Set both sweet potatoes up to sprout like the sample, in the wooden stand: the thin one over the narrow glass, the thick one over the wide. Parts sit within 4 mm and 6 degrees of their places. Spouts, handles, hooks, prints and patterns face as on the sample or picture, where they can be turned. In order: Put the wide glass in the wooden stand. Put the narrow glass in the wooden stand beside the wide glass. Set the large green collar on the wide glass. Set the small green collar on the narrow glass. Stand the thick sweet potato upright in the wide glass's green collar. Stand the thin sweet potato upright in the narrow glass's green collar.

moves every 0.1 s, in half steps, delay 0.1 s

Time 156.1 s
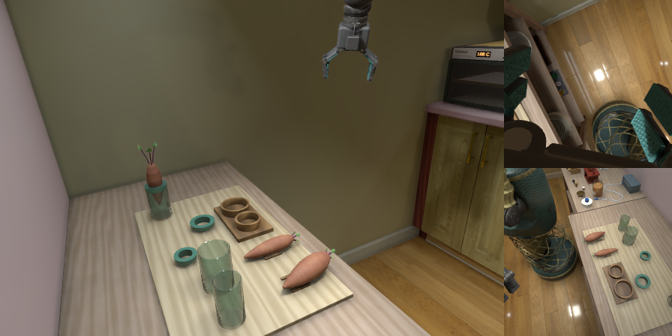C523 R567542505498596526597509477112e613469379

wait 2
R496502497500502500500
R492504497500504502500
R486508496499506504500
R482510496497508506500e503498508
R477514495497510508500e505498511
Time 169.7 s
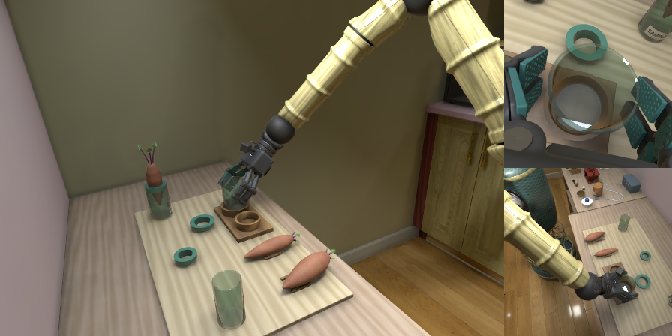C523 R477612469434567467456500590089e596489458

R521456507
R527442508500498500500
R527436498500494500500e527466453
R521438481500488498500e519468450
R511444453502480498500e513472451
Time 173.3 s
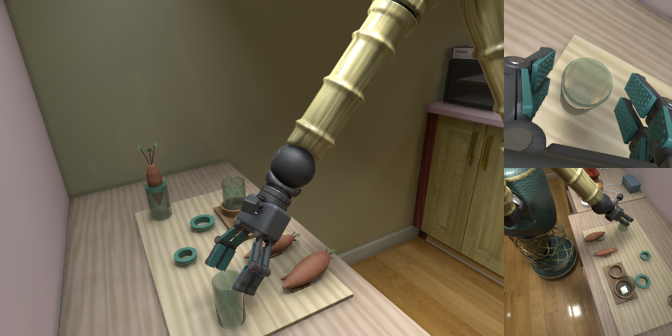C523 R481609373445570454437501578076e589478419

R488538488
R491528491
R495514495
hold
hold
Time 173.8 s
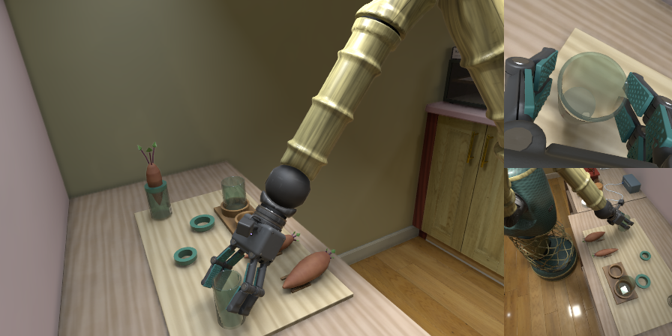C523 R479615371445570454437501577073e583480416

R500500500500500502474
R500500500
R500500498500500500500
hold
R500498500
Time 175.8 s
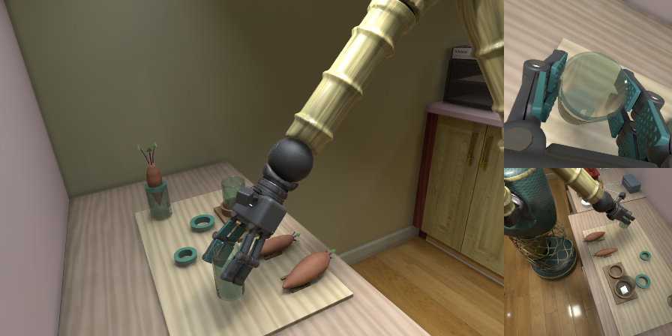C523 R480603379440569459444501583054e594476425

R508498586500532500500e530480460
R510496588502534500500e528476431
R510498590502536500500e520480418
R507498592502536500500e512484415
R508498588502536500500e506490416
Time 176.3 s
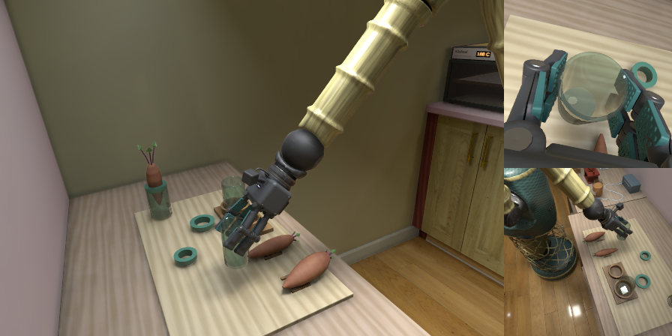C523 R482603403431569479472501596054e600472411

R507496582502538500500e501494419
R507498580500538500500e495500423
R507498578500536500500e490504424
R508498576502536498500e486506429
R508498572502538498500e481508431
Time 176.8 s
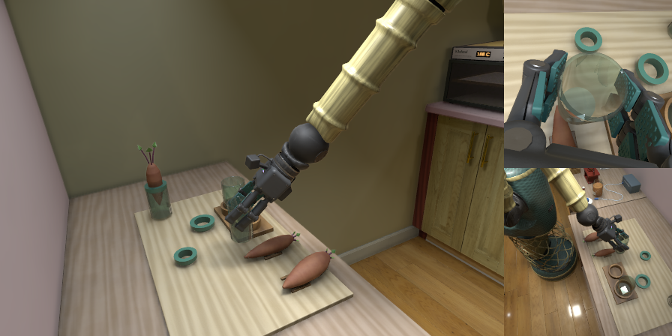C523 R484602425428569503505501600054e599472394

R506498570502538500500e479512434
R506498570502536500500e476516440
R507498568500536500500e475518446
R506498559500532500500e474518452
R505498551502528500500e475516460
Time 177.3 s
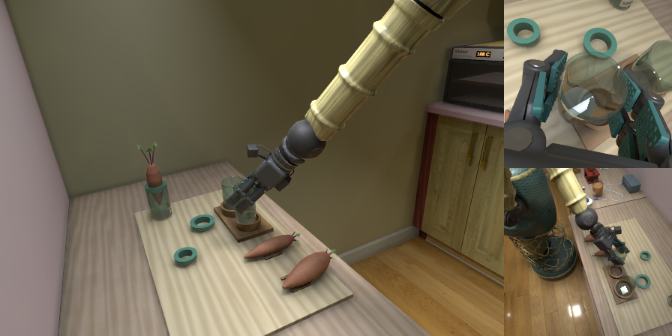C523 R486602443433570525536501593054e594475381

R505498537502522500500
R503498523502514500500
R502498512
R500498502500502500500
hold
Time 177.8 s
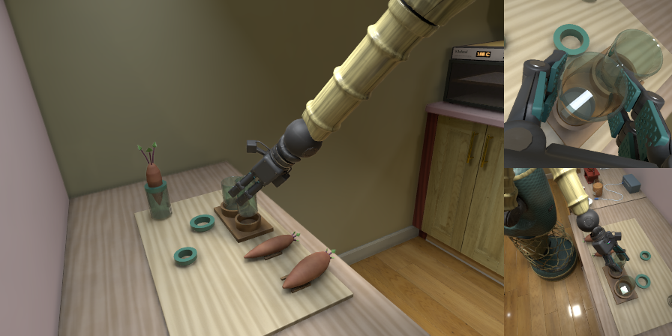C523 R487602449436569533546500589054e591477377

hold
hold
R500500500
Re504496513
hold
R502504500e500498512
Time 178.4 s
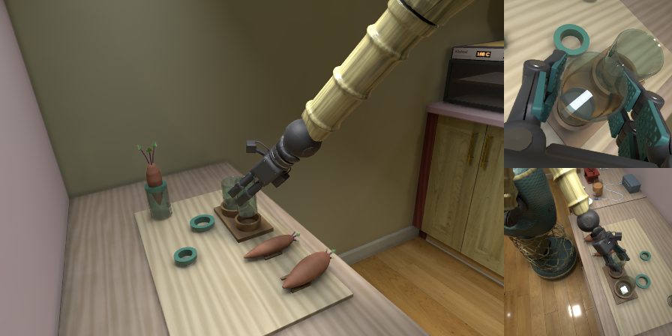C523 R486602449436570533546500589054e591476379

R500512500e491502507
R500520500e480510497
R500528500e473516488
R500530500e471518488
R500530500e473516492
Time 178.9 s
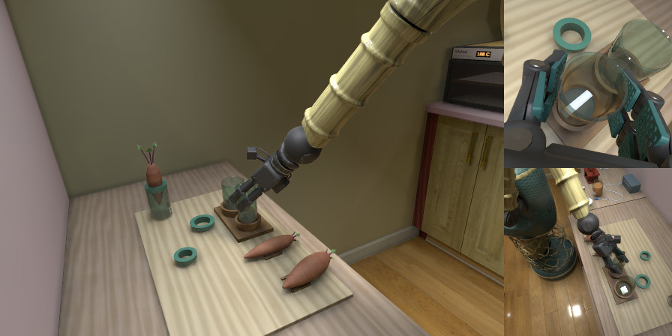C523 R486609449436569533546500589054e586479378

R500524498e478512499
R500518498500500500520e486508502
R500510498e492504503
Re495502503
hold
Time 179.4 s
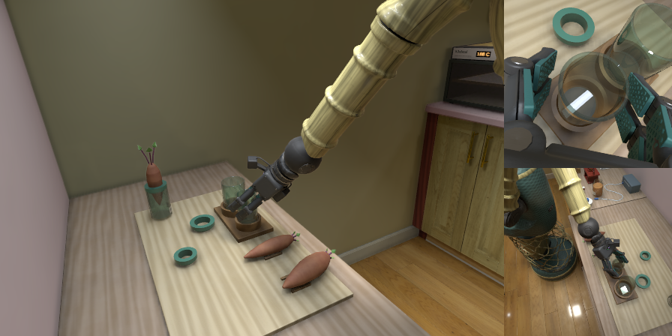C523 R486612449436569533546500589075e582481378

R500500500
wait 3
R502498498
R506488497
R511476493
R520458489e545480482
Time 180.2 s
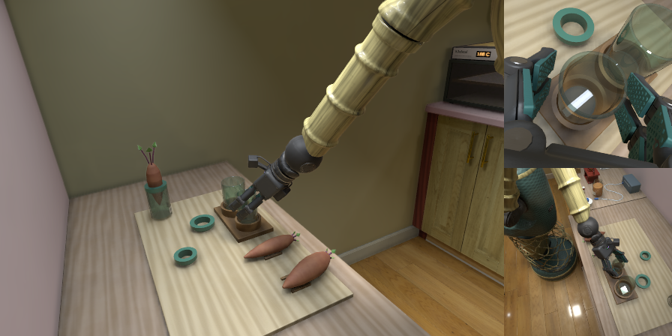C523 R488610448436570533546500589075e585479378

R524444485500502500500e562476478
R515440480501506496500e564474491
R497446479497510492504e554474516
R469460479496516485500e532478549
R444468480495520481506e508486588
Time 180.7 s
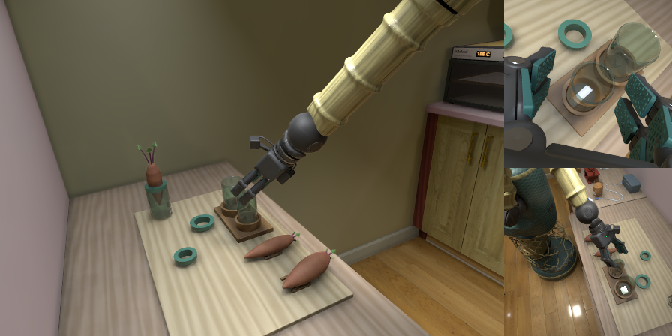C523 R488596443443573537553499585079e599473379

R427476486493516477500
R420484495491506475503
R420498509489494476500
R425510518489482478500
R438520524488474482500
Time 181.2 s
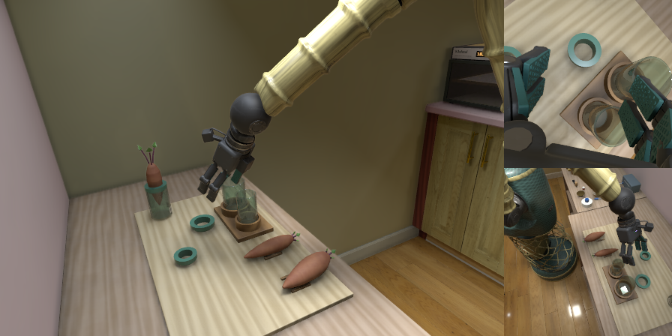C523 R466594444462588530551493586085e590477416

R452526524490470484503
R465530519491466489500e476546614
R473532516493466489500
R482530516495466491500
R486530516495466491503
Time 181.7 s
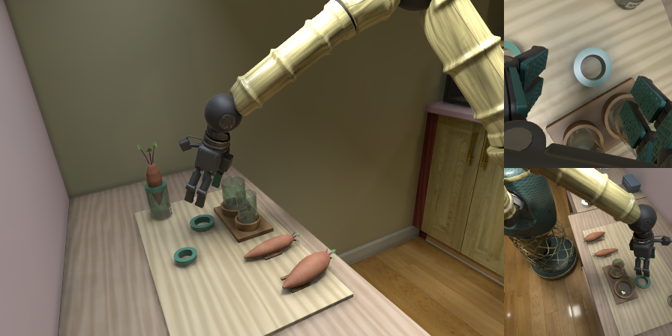C523 R458602449466593513522494597090e583489446

R490530517495466491500
R492530513497464492500
R492528513497464492500
R494528511497466492500
R494528513497466492500
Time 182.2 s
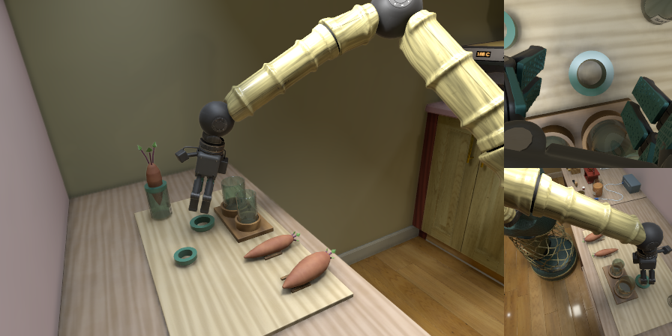C523 R456609453471596502492496600091e580503467

R494528511497466492503e487548547
R496528512497468492500
R499526508497470492500
R499518506499476494500
R499512504498484498500
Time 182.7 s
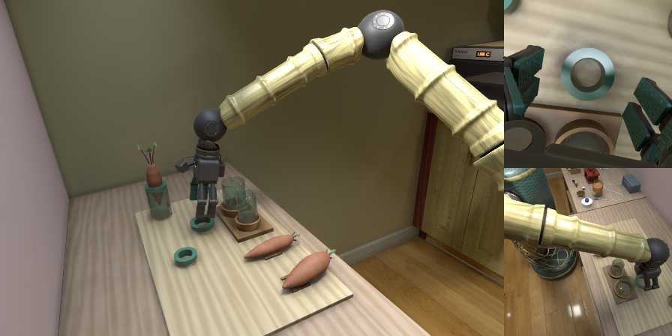C523 R455616456480598493464500593094e577515477

hold
R500500498500498500500
hold
hold
R496508497
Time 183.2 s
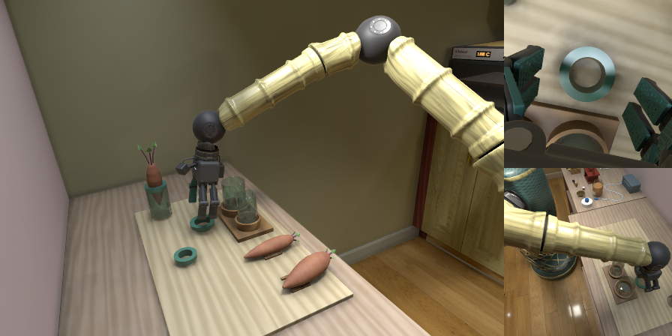C523 R455617456480598492461500592094e577517478

R490518497500500498497
R485532494
R483540492
R487534494
R491524495500500500495
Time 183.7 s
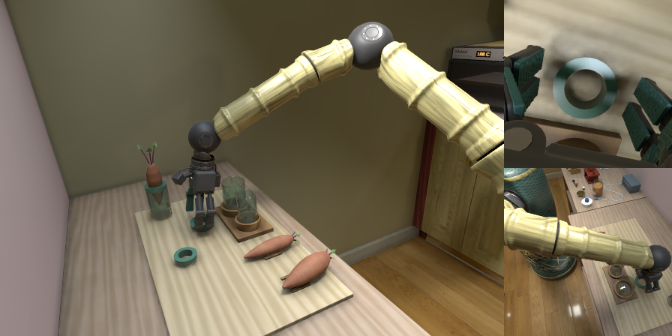C523 R452625454481598492461500592092e571521477

R496512497
hold
hold
R500498500500500500474
hold
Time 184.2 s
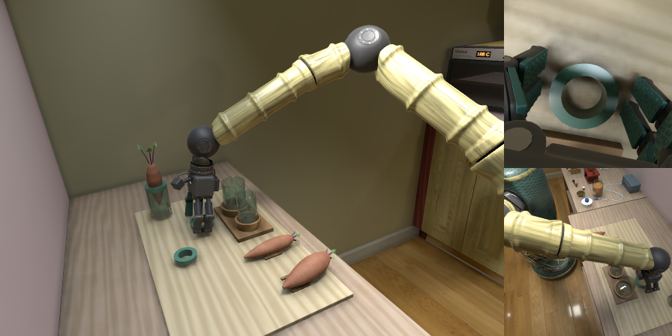C523 R451627454481598492461500592070e570522477

R500500498
hold
R500498498
R500488500
R500476500500500500504e507486493
R502454498500502500500
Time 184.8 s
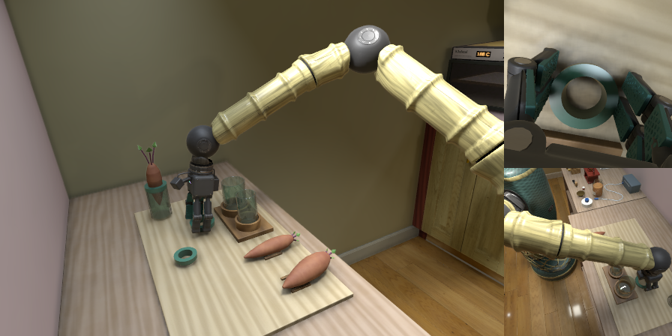C523 R451625454482598492461501592070e570520477

R502436498502506500500
R504420503502512500500
R509410505500518500500
R517406510500522500500e537452483
R524410515500526500500e541450482
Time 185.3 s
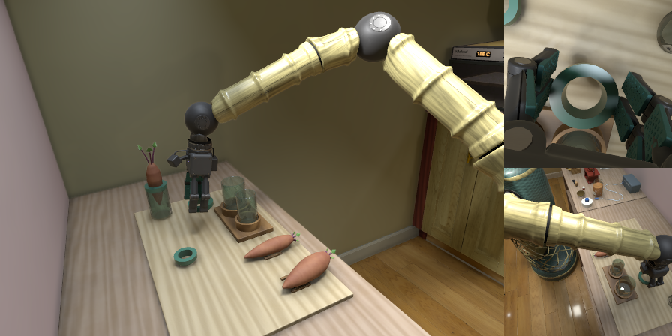C523 R453604456480598494473500596070e578511474

R532426519500524500500e544458488
R541448526500522500500
R554474536500524498500
R563492541500524498500
R559506539500522500500
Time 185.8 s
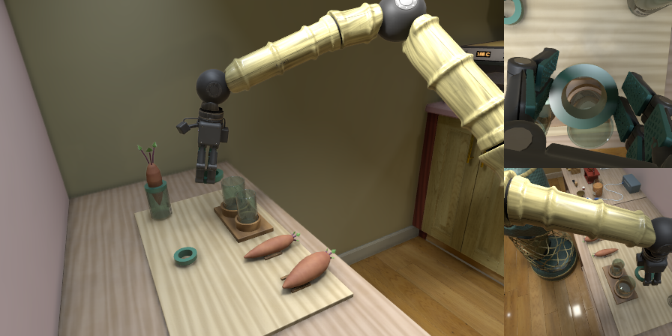C523 R464592463479598498493500600070e592501474

R550512533500518500500
R535514523500512498500
R522510513500508498500
R511504506
R504500501
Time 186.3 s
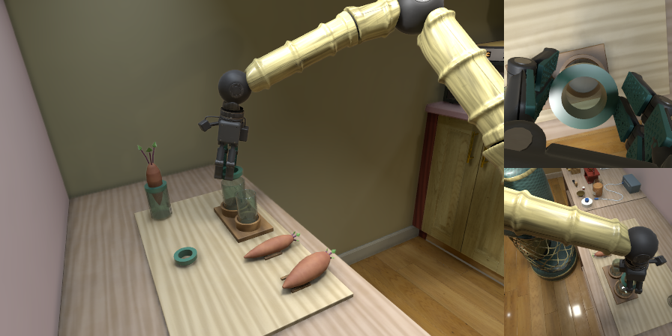C523 R474595469480598501506501600070e599500476

hold
hold
R500506498
R500514498e493498495
R500522500
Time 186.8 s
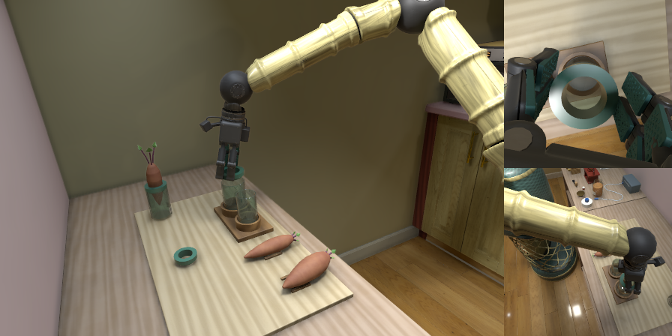C523 R474596470480598501506501600070e599500476

R500522498
R500520498502500500500
R500514498502500500521
R500508498
hold
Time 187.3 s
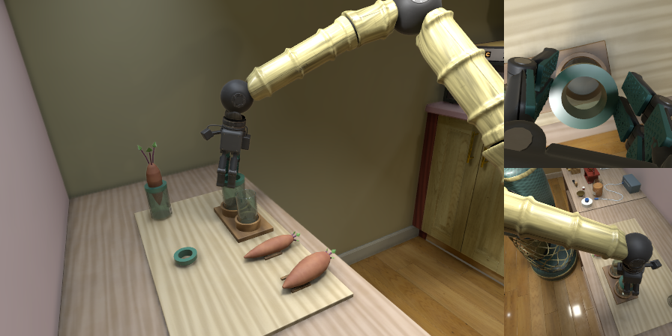C523 R474601469480598501506500600075e597500476

hold
R500498500
hold
hold
hold
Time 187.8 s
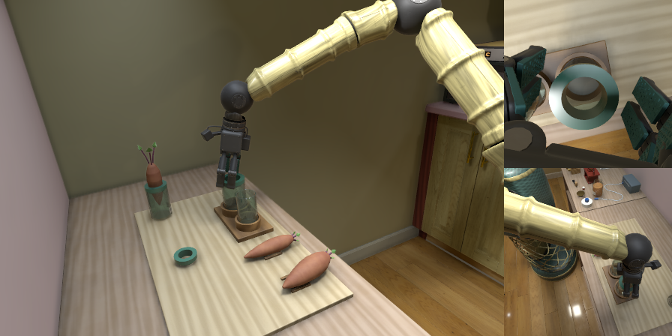C523 R474601470480598501506500600092e597500476

R504488499
R511474495
R512462486499496504500
R506456475499494508497
R490466456496490514500
R472478438496486518496e506496499
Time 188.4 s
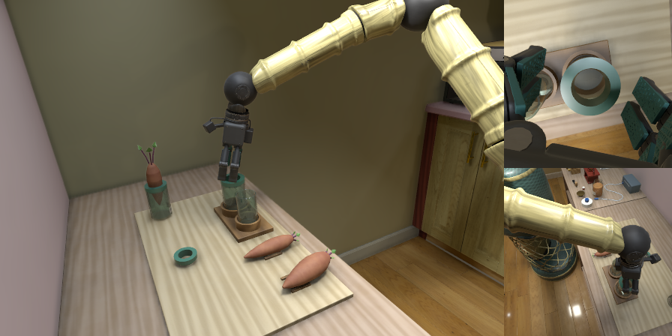C523 R475592464474597499501501600089e603498476

R458490423495482523500e495500495
R452496410494480527500
R452508408494480529500
R452520410494478531497
R453538415494478531500
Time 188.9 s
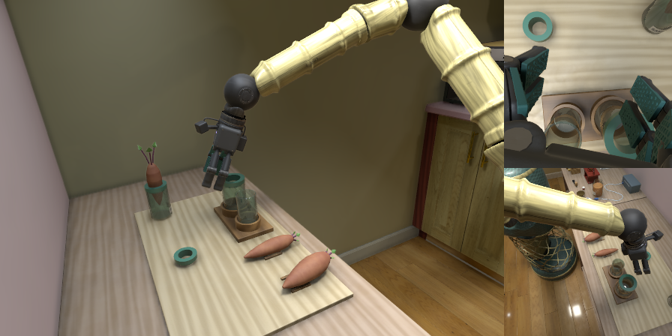C523 R464592444455589490485503599086e599499476

R457552421494478531500e462520501
R462562426492478531500e456522498
R469566435492480529497e452524495
R475562448494482525500
R480552459495486520500
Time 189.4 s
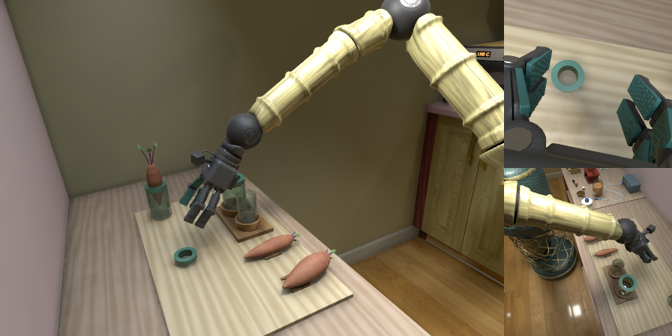C523 R454607425437573475465502594081e587505474

R486538472496490516500
R492526483499494510500
R497512492499496506500
hold
hold
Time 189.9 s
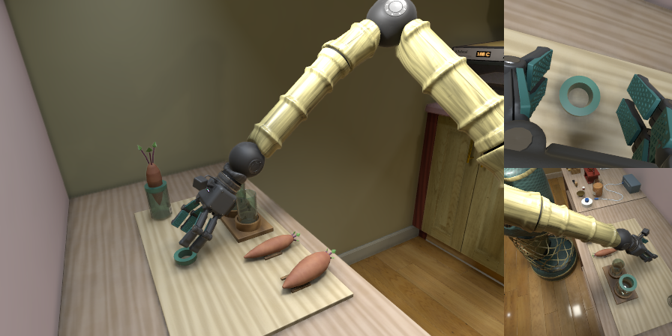C523 R451614419432566469459500591082e582506472

hold
R496508497
R492520497500502498496
R487532494
R485538492500500500495
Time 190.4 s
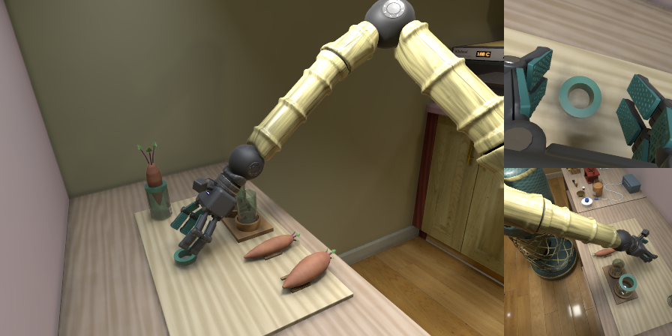C523 R450617419432566469459501591078e578507469

R489536492
R492526497
R496512497
hold
hold
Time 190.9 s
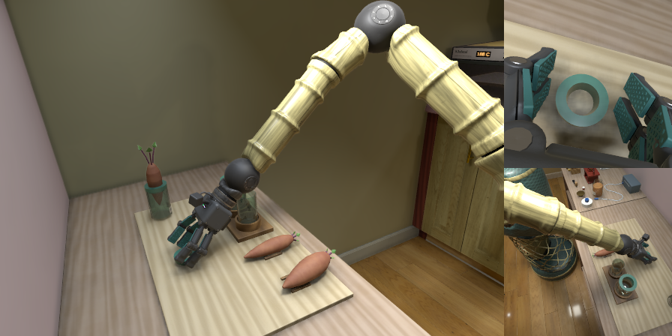C523 R447624418432566469459500591075e573509466

R500498500500500500474
hold
hold
hold
R500498498
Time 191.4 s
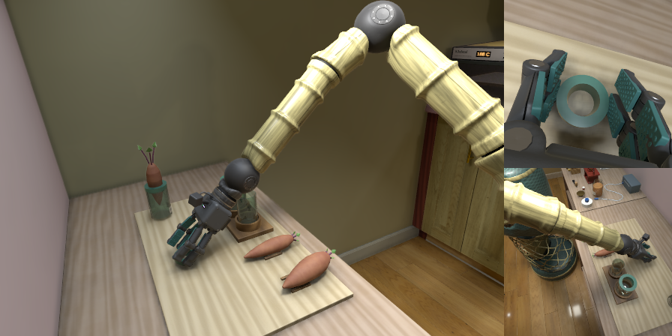C523 R447624418432566469459501591055e573509467

R500488498
R502474500
R507456505
R516442512
R533434525500496500500
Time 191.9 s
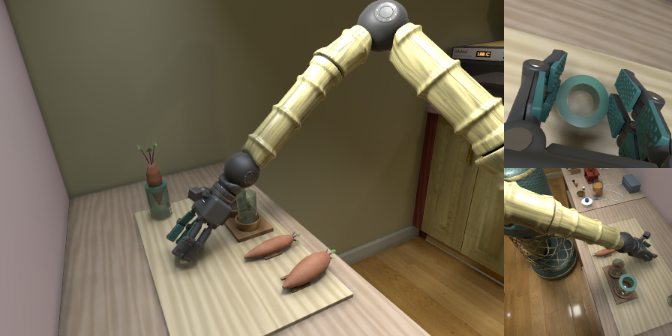C523 R448617419432566469459500591055e580507471

R551434537500494500500e588526595
R560436547500492500500e597536598
R564438549500492500500e600546597
R566444550500492500500e600552591
R569448554500492500500e600556583
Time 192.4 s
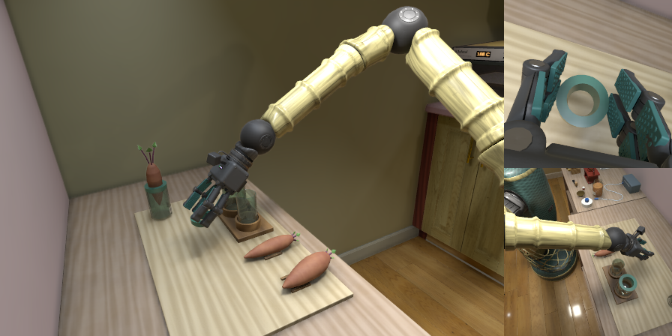C523 R463600430433566466454500589055e605516495

R573462555500492498500e598562576
R575474557500492498500e595566570
R568486550500492498500e583562558
R557492542500494500500e569556544
R540498530500496500500e550542529
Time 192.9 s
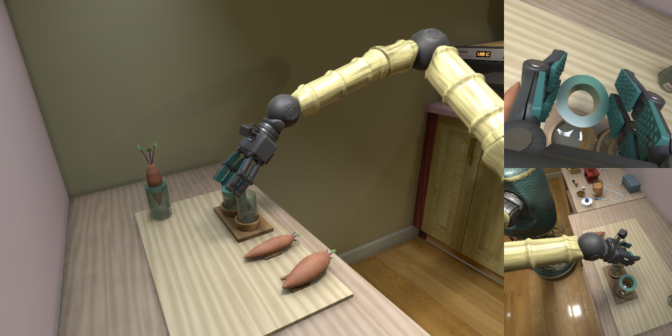C523 R482592445436566461448500585055e628532512

R527500520500496498500e532528519
R513500508500498498500e515512508
hold
hold
hold
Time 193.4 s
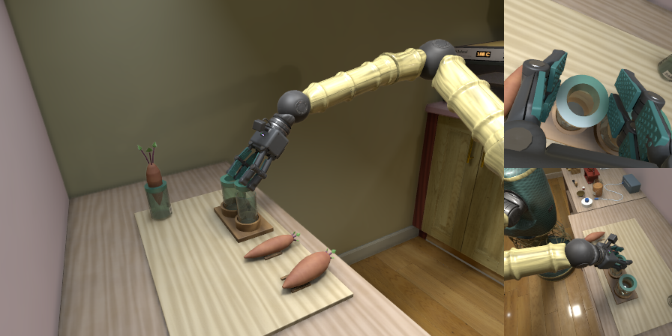C523 R486592447437566460447500585055e633536514

R500506500
R500514500
R500522500
R500522500
R500520500
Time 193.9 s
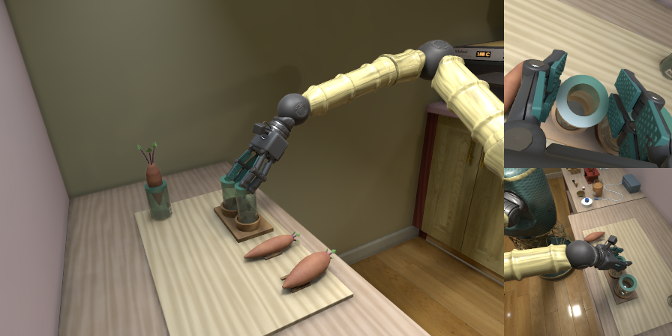C523 R486596448437566460447500585055e632537515

R500516498500500500521
hold
hold
hold
hold
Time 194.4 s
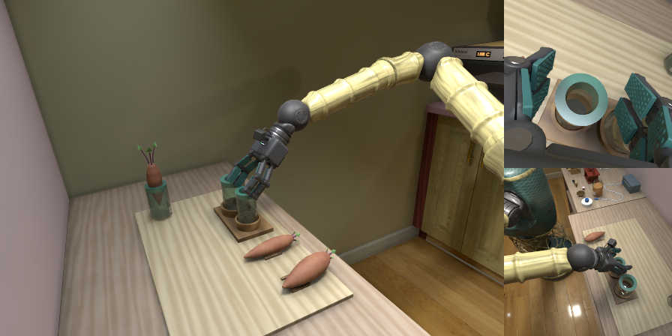C523 R486598448437566460447500585076e632537515

hold
R504488501
R512476502
R523464497502496498500e521518511
R532464488505492495500e518530515
R539478469510486489500e504532515
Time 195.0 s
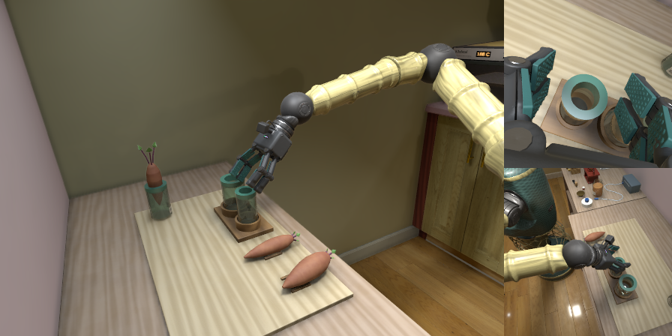C523 R490592447439568459445500583076e635541517

R545496450512480486500e490526511
R554508433515478482500e482496498
R563516422517478478500
R566520416519482478500
R567528414519488476500e465458475
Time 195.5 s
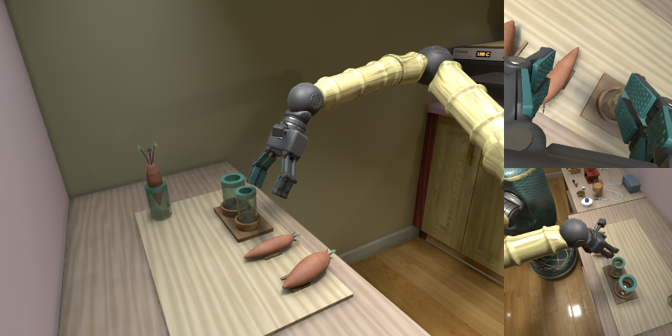C523 R505594430458582461431499572076e631537515

R566536418521494477500e458454470
R563544422521502477497
R559546423519508476500
R557548427517514478500
R549544440515516482500
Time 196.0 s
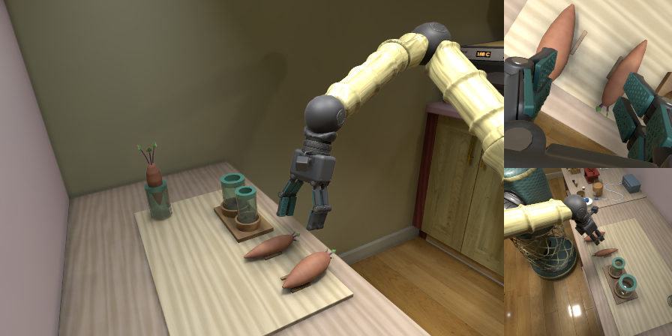C523 R522606409476595479433499574073e619519502

R539536455512514484500
R527526467508510487500
R517516478505506493500
R509508491
hold
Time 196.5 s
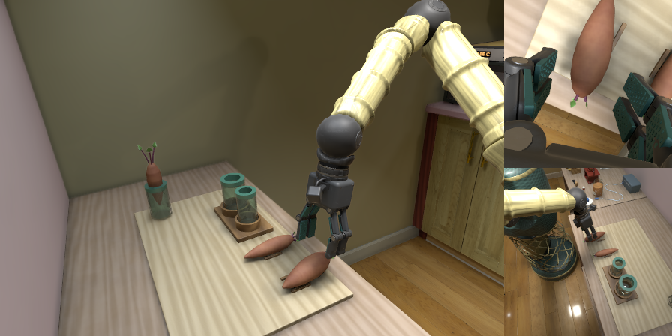C523 R529612402483598488440499580073e612509491

hold
hold
hold
R496512497500502498500
R494526497500502498497
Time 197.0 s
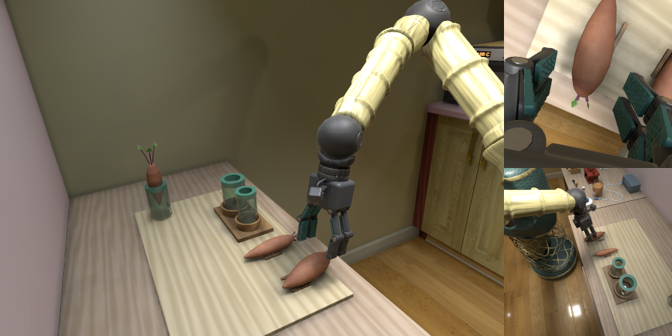C523 R529613402483598488440500580073e611509491

R491544495
R491552495500498500497
R491548495
R493534495
R499516496
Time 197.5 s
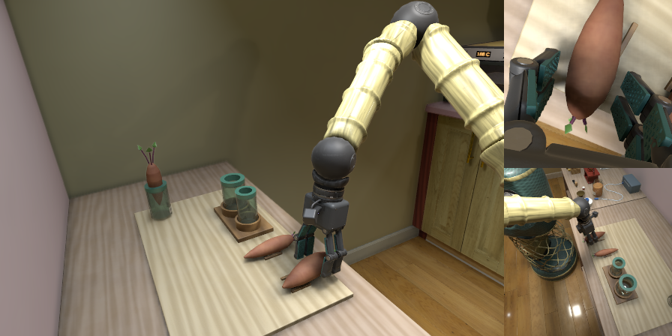C523 R526625401484598488440500580068e602510489

hold
hold
R500500500500502500475
hold
R500500500500500500500
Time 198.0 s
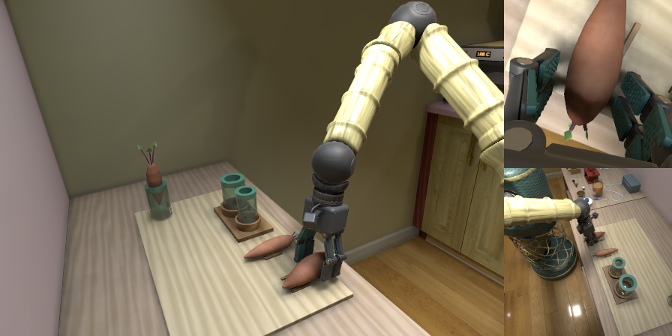C523 R526625401484598488440500580057e602510488

hold
hold
hold
R500498498
R500488498
R500474498
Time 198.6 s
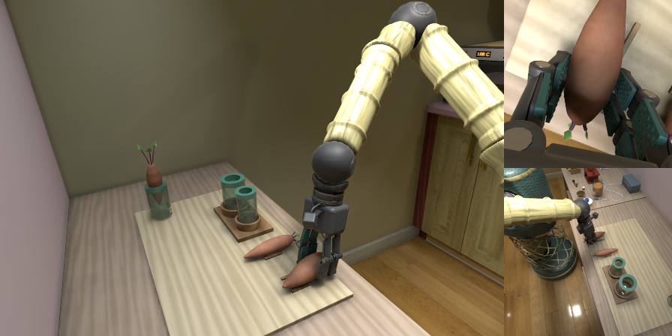C523 R526624401484598488440500580048e602510489

R500458500
R500446500
R500452498
R500466498
R498482500
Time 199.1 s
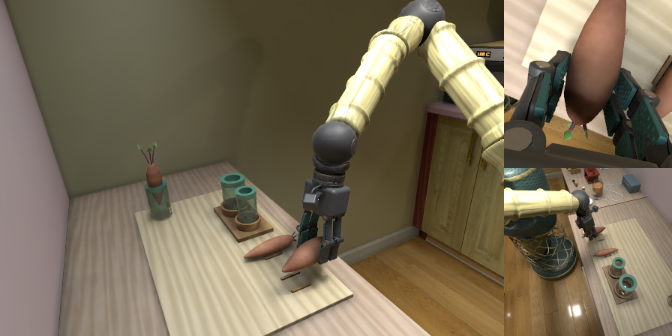C523 R526613401484598488440500580048e608508490

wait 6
R500500500
hold
hold
hold
R497494504504496501500
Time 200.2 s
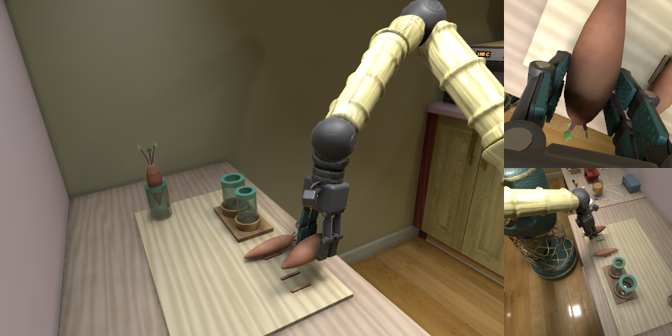C523 R526613401484598488440500580048e609508490

R493486509508492499500
R487476518514488498500
R482468526522484499500
R479464531526478500500
R477460533529476498500
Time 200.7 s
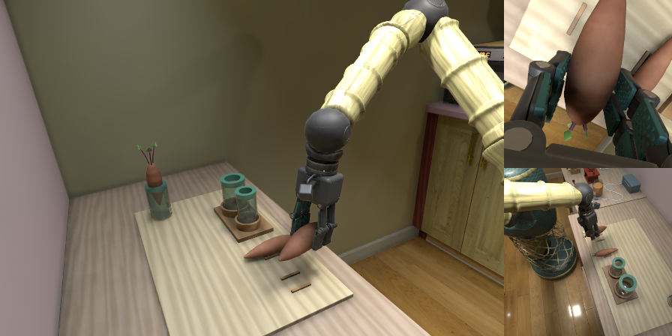C523 R523606406485599501430489571048e608505486

R475458535531476498500
R475458535531476498500
R477458533531476498500
R475458533530478500500
R475460535530476500500
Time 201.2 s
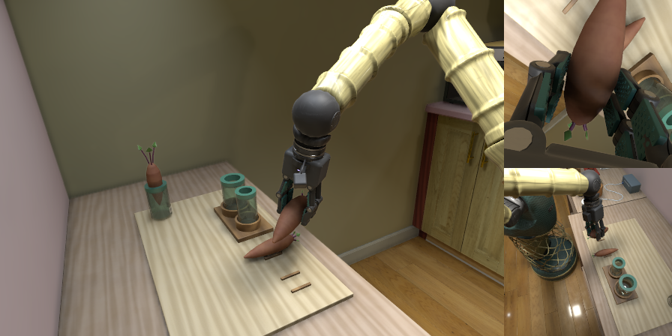C523 R516596416484596524416474549048e607498478

R475460535531476498500
R475460535531476498500
R473462537530476500500
R472464539530476500500
R472466539531476498500
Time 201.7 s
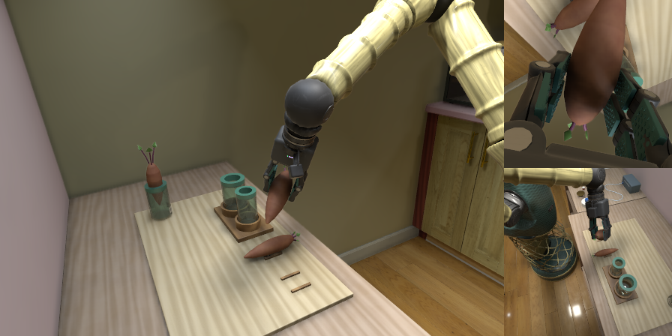C523 R509585426478587545408466520048e608493472

R472468539531478498500
R470470540530476500500
R470472542530476500500
R470476542531476498500
R468478542531476498500
